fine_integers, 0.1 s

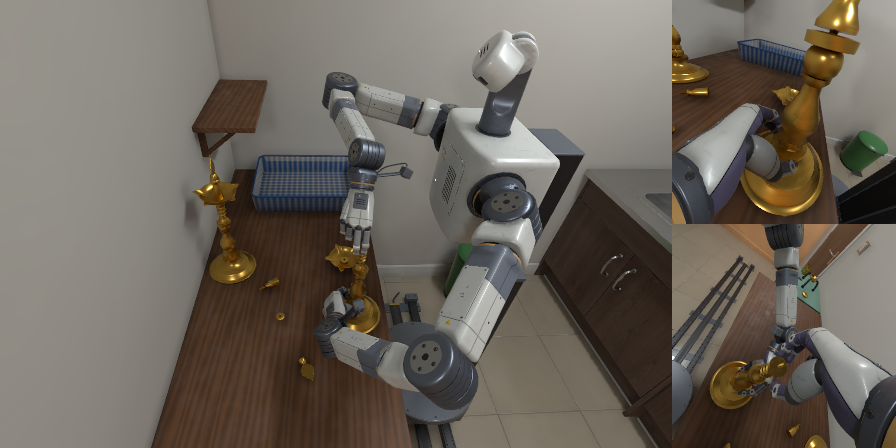R 353 105 1097, 1 -1 -100, 20 98 -1, 40, tips 15 20 124, 24 75 125, 6 74 125, -10 41 64, -22 40 58. L 354 110 850, -63 -44 -64, -50 86 -10, 40, tips 14 -19 124, 24 -77 125, 7 -71 125, -10 -43 56, -22 -42 51. Base. Camera 476 770 1721, -6 -76 -64, -100 5 4
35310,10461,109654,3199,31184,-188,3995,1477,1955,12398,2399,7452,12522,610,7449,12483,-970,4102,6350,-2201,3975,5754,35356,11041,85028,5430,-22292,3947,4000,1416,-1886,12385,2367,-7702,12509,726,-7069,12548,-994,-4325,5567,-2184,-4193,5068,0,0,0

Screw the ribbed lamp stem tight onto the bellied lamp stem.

35309,10564,109648,-2531,31313,-141,3991,1459,1923,12391,2396,7449,12520,607,7455,12479,-971,4108,6488,-2193,3984,5835,35370,11019,85052,5450,-22289,3900,2532,1825,-5062,11498,2199,-5849,12100,534,-5568,12005,-1007,-4350,5554,-2111,-4112,5135,0,9,-1
